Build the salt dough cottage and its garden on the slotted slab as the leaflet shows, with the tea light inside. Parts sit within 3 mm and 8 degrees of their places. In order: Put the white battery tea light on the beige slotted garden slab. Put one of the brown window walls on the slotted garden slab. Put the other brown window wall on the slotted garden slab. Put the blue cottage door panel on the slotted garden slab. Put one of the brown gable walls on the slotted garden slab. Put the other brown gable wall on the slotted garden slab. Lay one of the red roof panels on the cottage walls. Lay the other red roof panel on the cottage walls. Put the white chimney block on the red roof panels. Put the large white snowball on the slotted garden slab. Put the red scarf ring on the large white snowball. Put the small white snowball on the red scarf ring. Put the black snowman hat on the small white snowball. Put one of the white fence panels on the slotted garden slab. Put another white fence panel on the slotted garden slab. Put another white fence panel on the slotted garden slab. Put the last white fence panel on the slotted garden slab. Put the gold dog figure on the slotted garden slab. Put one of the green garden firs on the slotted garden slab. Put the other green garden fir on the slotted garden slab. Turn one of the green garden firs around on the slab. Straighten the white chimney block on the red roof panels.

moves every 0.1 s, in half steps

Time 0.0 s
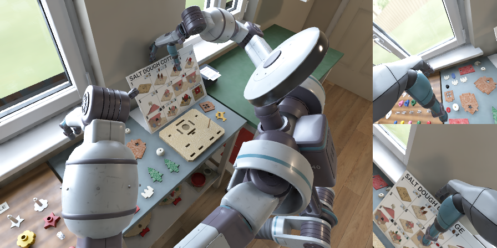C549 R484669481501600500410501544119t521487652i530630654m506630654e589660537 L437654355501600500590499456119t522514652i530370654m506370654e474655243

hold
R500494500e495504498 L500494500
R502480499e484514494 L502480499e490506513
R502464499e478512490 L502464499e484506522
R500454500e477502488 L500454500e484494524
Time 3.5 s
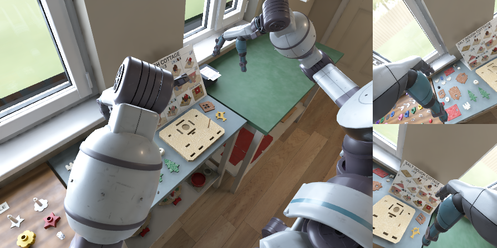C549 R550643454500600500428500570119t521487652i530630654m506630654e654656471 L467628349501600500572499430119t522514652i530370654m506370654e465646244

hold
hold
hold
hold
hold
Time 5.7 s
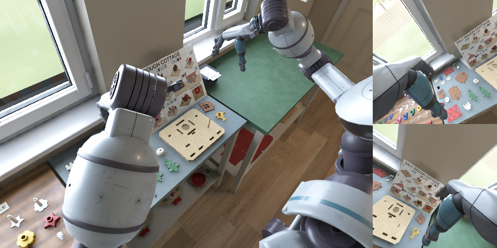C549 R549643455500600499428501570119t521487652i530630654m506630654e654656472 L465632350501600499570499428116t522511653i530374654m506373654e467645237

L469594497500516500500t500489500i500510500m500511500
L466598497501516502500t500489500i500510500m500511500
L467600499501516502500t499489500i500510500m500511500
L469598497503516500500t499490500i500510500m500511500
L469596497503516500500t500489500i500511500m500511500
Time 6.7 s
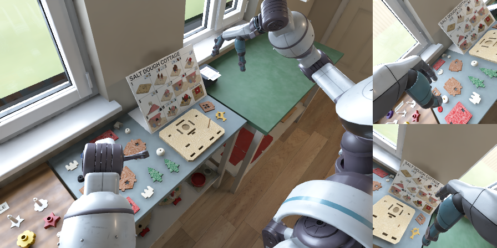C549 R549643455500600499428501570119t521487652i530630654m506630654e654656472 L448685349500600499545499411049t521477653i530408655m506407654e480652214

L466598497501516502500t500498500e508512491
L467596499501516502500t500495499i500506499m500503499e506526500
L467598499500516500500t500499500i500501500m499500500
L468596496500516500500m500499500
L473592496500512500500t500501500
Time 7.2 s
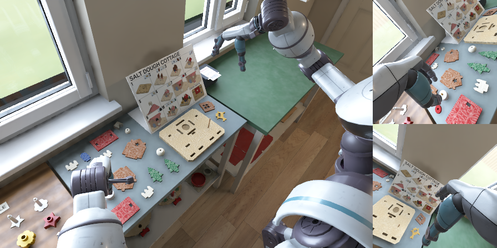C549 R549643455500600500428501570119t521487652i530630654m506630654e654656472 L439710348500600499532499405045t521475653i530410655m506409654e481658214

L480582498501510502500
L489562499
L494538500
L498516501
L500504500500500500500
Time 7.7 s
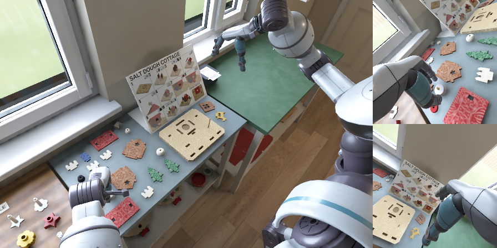C549 R549643455500600500428501570119t521487652i530630654m506630654e654656472 L436724348500600500527500404045t521475653i530409655m506408654e482663216

L502500499
hold
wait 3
L501504502
L503510503
L505518503500500497500
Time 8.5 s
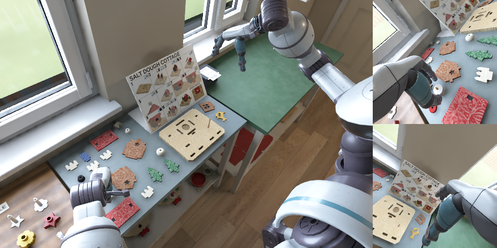C549 R549643455500600499428501570119t521487652i530630654m506630654e654656472 L437725348500600500527500404045t521475653i530409655m506408654e482663216

L505524503
L503524503
L501520502
L500512500
L500508500
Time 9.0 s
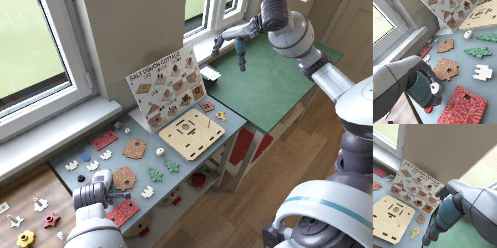C549 R549643455500600499428501570119t521487652i530630654m506630654e654656472 L438730348501600500527500404045t521475653i530409655m506408654e482666216

L500504500499502498500
hold
L500500500500500500500
hold
hold
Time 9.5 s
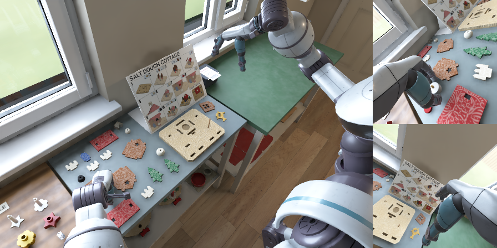C549 R549643455500600499428501570119t521487652i530630654m506630654e654656472 L438731348502600500527499404045t521475653i530409655m506408654e482666216

Lt500499500i500503499m500501500
Lt500496500i500506499m500505500
Li500505500
Lt500496500m500505500
Lt500497500i500503500m500505500
Lt500497500
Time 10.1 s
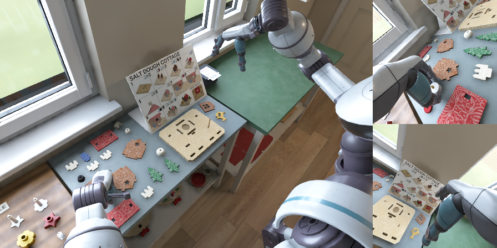C549 R549643455500600499428501570119t521487652i530630654m506630654e654656472 L438731348502600500527499404035t521470653i530415655m506415654e482666216

Lt500497500i500502500
Lt500496499i500503499
Lt501482496i500511497m500506498
Lt503471491i500519494m500510496
Lt503474492i500517495
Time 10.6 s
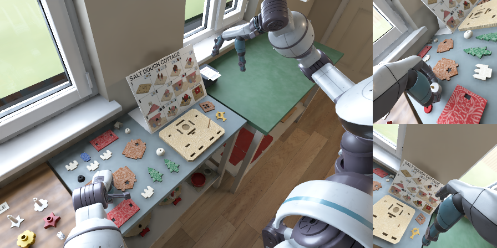C549 R549643455500600499428501570119t521487652i530630654m506630654e654656472 L438731348502600500527499404028t522466652i530418654m506417654e482666216

Lt502480495i500514497m500508498
Lt501486497i499510498m501507499
Lt501488497i499509498m501506498
Lt501491498i499506498m501504498
Lt500494499i499504499m500503499
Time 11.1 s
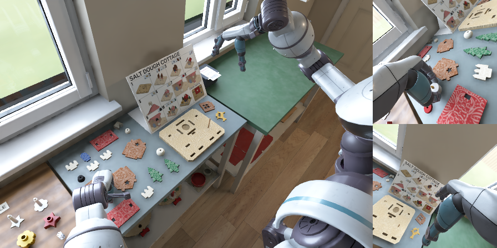C549 R549643455500600499428501570119t521487652i530630654m506630654e654656472 L438731348502600500527499404028t522467653i530419654m506418654e482666216

Lt500496499i499502499m500502499
Lt500497500i500501500m500501500
Li500501500
Li500502500
Lm500502499
Lt501497499
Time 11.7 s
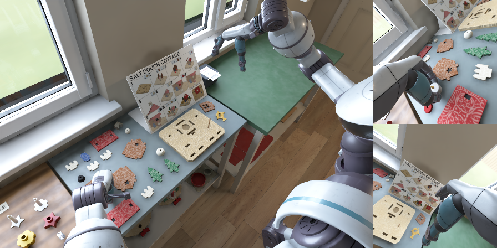C549 R549643455500600499428501570119t521487652i530630654m506630654e654656472 L438731348502600500527499404030t521468653i530418655m506417654e482666216

Ri499500500m500492500
Ri496500500m500468494 Li500501499
Ri493500499m501438471
Ri493500499m502436445
hold
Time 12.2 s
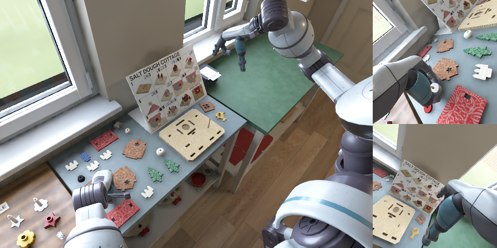C549 R549643455500600499428501570088t521486652i523629653m507561614e654656472 L438731348502600500527499404030t522468653i530418654m505417654e482666216

hold
Rm501497491
Rm501499493
hold
Lt500493499i499504500m501503500
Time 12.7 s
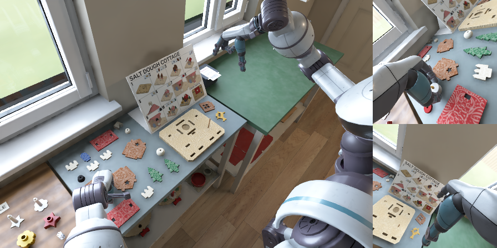C549 R549643455500600499428501570085t521486652i522629653m509554594e654656472 L438731348502600500527499404030t522468653i530418654m505417654e482666216

Lt500488498i499507499m501504499
Rt500501500i500493502 Lt500487497i499508498m501505498
R500508503t500504501i500489502e508498501 L500498500t500488497m500505498
R498518504501502502500t500507501i500486501e521494500 L500496500t500492498i500505499m500504499
R498538510503504503500t500510501i500488500e543488501 L500490500t500494499i500503500m500503500
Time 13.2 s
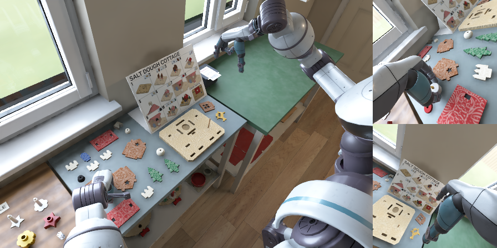C549 R549646455500600500429500570073t522492653i522616654m509554593e656656472 L438730348502600500527499404029t521468653i530419654m506418654e482666216

R497556515503508503500t500511501i500489500e555482500 L500488500t500495499
R497574521504508502500t500511500i500490500e553496497 L500486500t500496499i500503499
R495580522505508503500t500511500i500489494e545518494 L498482501t500497499i500502499m500502499
R492584522504510505500t500511500i501489489e535534492 L498478501
R494584524504510505500t500509498i502490484 L500476500
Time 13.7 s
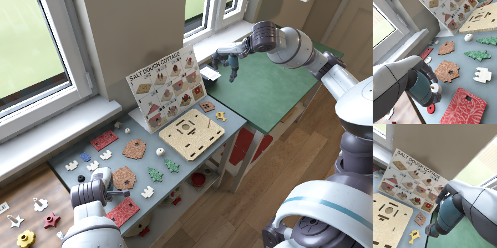C549 R548663460498600503434496575049t522507653i522599649m509554593e667657471 L438726348502600500527500404030t521469653i530419654m506418655e482665216

R494580524507510505500t501510491i501497492 L506472508500504500500t500495499m501502499
R495582522507510505500t502511485i501498493 L517474520500508500500t500492499i500504499m501504499
R494582521505510503500t502510488i500499500 L531462540500516500500t500490499i500505499
R495582522505508503500t500511500i502490495m500500497 L544448555499522498500e481516542
R494584524505508503500t499498502i500500499m500500499 L554444567499528498500t500492498e477520553
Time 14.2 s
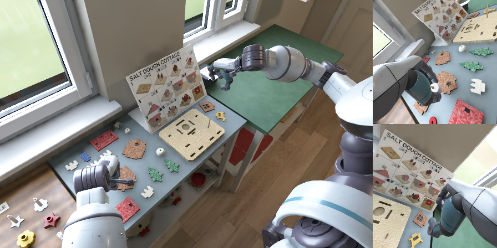C549 R546686467495600509441490580026t524525643i525589637m509554592e672666468 L445715357502600500514499401029t521468653i530419654m506417655e479666221

R494582524505510506500t500500495i500502500e514544483 L558450572500530500500t500494499i499503500m500503499
R494584521504510505500t500498492i499505500m500500501e510546484 L560464575500530500500t500496499i499502500
R494582521505510503500m500500501e511540485 L562478576500530500500t500497499i499501500m500502499
R492582522507508505500t500500497i500500499e508534485 L564492579502532499500
R494582524507510505500e508534485 L567500582502534499500t500497499
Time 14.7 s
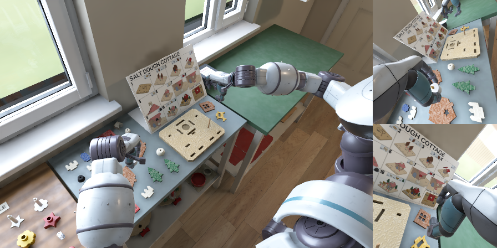C549 R544708473492599513449485585030t524523635i524593636m509554593e674676464 L461708377501600500486500401030t521469653i529418655m506417655e474674240

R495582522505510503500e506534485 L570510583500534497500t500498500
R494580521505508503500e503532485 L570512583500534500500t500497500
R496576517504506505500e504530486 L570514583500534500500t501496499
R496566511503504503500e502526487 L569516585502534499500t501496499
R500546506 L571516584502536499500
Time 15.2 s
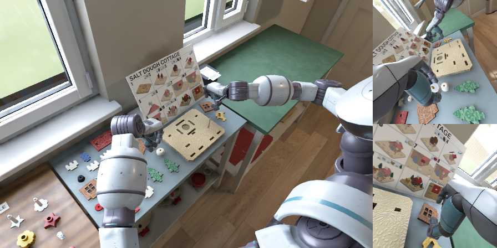C549 R543726477491598517455481587030t524523635i524593636m509554593e675684460 L479712399502600500456501410030t522469653i529418655m506418654e471684265

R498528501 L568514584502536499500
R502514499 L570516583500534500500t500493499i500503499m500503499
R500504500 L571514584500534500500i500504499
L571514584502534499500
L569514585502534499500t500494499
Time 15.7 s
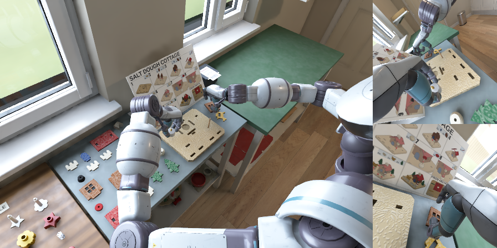C549 R543729477491598517455481587030t524523635i524593636m509554593e675686460 L497715420502600499430501428030t522468653i529419655m506418654e474689293

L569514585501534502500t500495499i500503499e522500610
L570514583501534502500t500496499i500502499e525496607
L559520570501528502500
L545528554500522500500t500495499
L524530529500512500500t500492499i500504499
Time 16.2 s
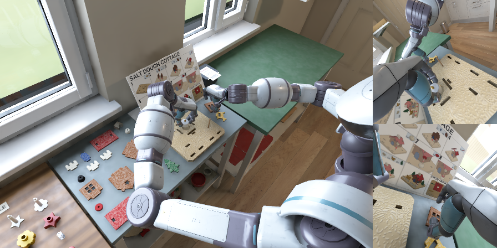C549 R543729477491598517455481587030t524523635i524593636m509554593e675686460 L512721438502600499414501448030t522469653i530419654m506418654e481690318

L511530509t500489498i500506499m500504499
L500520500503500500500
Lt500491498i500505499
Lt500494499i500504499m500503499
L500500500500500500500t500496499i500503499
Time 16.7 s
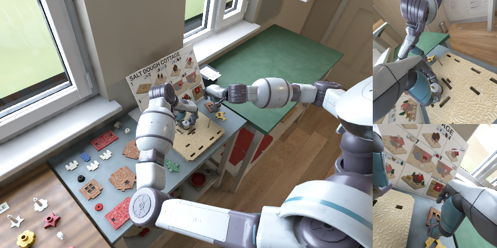C549 R543729477491598517455481587030t524523635i524593636m509554593e675686460 L513724439502600500414501449029t521468653i530419654m505418655e483691319

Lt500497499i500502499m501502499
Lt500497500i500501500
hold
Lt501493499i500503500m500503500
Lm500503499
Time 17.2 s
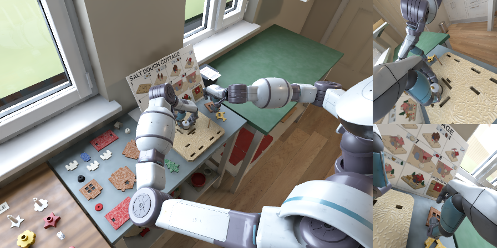C549 R543729477491598517455481587030t524523635i524593636m509554593e675686460 L513724438502600500414501449030t521468653i530419655m506417655e483691319

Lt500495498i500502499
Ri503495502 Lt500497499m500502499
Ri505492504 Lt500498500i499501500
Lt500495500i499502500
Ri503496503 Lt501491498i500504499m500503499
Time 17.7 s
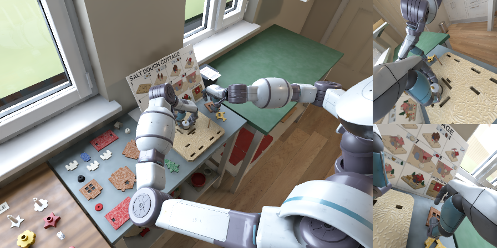C549 R543729477491598517455481587026t524523635i529586640m509554593e675686460 L513724438502600500414501449030t521469653i529419655m506418654e483691319

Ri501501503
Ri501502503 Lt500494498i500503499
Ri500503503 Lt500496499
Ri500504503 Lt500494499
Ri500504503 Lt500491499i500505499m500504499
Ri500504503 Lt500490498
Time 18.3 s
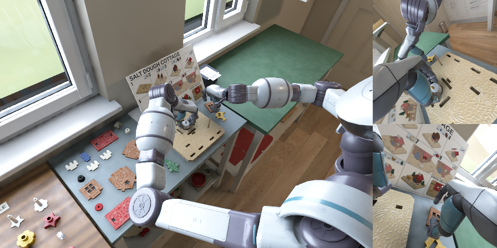C549 R543729477491598517455481587029t524523635i530591646m509554593e675686460 L513724438502600500414501449029t522468653i530419654m506418654e483691319

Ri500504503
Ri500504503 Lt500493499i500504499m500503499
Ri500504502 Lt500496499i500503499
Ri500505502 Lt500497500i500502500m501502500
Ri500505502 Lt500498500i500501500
